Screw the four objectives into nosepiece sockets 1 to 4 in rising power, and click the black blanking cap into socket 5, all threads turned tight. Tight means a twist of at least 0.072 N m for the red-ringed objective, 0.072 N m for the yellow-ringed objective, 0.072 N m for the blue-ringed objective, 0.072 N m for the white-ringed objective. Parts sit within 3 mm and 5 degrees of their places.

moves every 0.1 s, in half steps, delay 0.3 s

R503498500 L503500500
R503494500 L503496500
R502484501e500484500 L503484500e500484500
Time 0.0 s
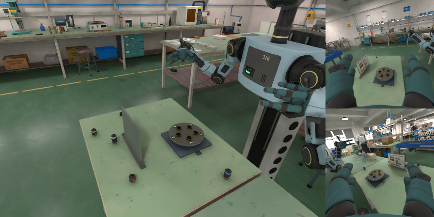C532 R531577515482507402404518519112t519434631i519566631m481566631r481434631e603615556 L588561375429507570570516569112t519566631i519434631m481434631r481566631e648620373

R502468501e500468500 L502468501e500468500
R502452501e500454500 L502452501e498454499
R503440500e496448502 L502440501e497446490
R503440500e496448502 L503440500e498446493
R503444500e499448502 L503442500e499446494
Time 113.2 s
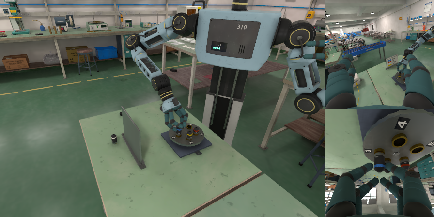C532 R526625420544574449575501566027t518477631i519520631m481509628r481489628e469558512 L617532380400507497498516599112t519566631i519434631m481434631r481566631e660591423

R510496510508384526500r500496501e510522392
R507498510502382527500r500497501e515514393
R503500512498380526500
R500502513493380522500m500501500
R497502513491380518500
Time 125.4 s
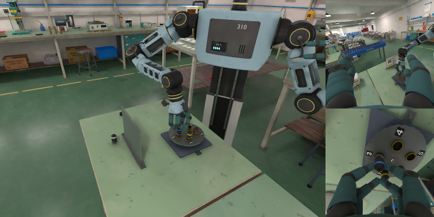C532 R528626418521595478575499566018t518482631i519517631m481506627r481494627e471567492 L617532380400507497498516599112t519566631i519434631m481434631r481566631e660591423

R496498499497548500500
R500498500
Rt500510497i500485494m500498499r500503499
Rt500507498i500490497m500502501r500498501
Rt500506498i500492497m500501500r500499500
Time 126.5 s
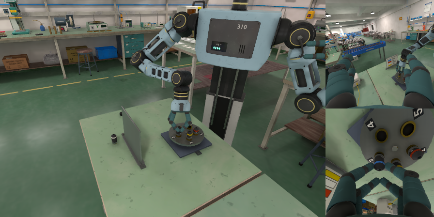C532 R525626417500595470600500500022t518481631i519518631m481508627r481493627e478575494 L617532380400507497498516599112t519566631i519434631m481434631r481566631e660591423

R511494511498370499500m500507502r500492502
R510494513498364499500m500508503r500491502
R509496515500362500500m500508503r500492502
R506498515500362500500
R502498517500362500500
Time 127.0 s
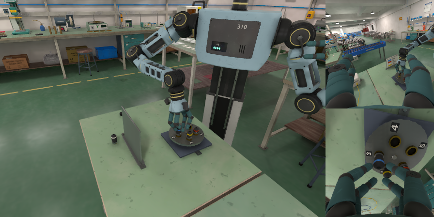C532 R528625418521595478572500570028t518478631i519522631m481515629r481485629e472569493 L617532380400507497498516599112t519566631i519434631m481434631r481566631e660591423

R499498517500362500500m500502500r500498501
R497498518500362500500
R495498516500362500500m500501500
R492498514500362500500
R489498511500362500500
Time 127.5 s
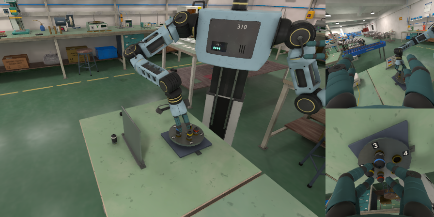C532 R529625422529595508474500597028t518478631i519522631m481521631r481479631e471565483 L617532380400507497498516599112t519566631i519434631m481434631r481566631e660591423

R485500509500362500500
R484500505500362500500
R483500502500362500500
R484498501500364500500
R485498496500364500500
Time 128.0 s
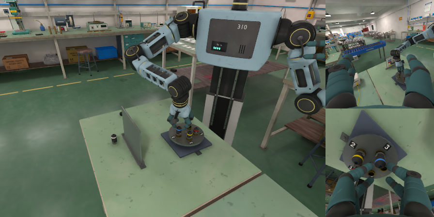C532 R527625425507595530403500525028t518478631i519522631m481522631r481478631e475563469 L618532380400507497498516599112t519566631i519434631m481434631r481566631e660591423

R486498495500364500500
R489500491500362500500
R493500490500362500500
R494502488500362500500
R497502488500364500500
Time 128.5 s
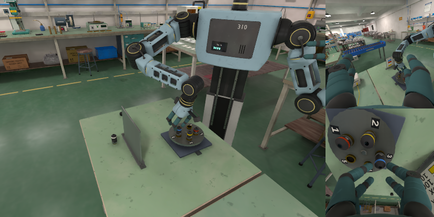C532 R523625424478595521431500428028t518478631i519522631m481522631r481478631e477559460 L618532380400507497498516599112t519566631i519434631m481434631r481566631e660591423

R500504487500364500500
R504504488500372500500
R503504492500410500500
R501502498500454500500
hold
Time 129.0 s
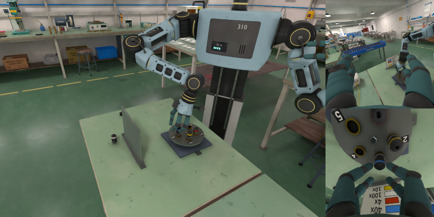C532 R522626420470595491529500404028t518478631i519522631m481522631r481478631e474551459 L618532380400507497498516599112t519566631i519434631m481434631r481566631e660591423

hold
hold
R500498503500508500500t500505500i500494500m500495500r500505500
R499498504500522500500
R498500509500560500500t500505500r500505500
R496500512500602500500t501500500i500499500m500495500r500505500
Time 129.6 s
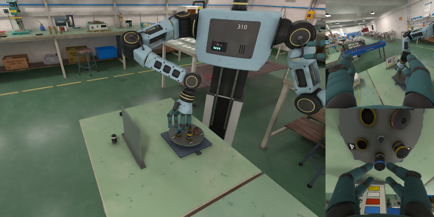C532 R522626419474595483556500417028t518478631i519522631m481522631r481478631e472547460 L618532380400507497498516599112t519566631i519434631m481434631r481566631e660591423

R498500516500630500500t500504499i500493498m500495499r500505499
R501500518500640500500t500508497i500487495m500490496r500510496
R504500518500642500500t500511496i500482493m500486494r500514494
R507500518500642500500i500482493m500489495
R511500516499642502500t500511496i500481492m500492496
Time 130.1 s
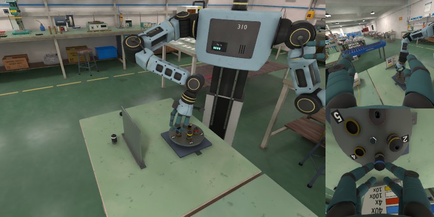C532 R522626421469595498506500400021t519481631i519518632m481515631r481485631e475552458 L618532380400507497498516599112t519566631i519434631m481434631r481566631e660591423

R512498514499642502500m500495498
R514498511500642500500
R517498508500642500500
R516500505500642500500
R517500501500642500500
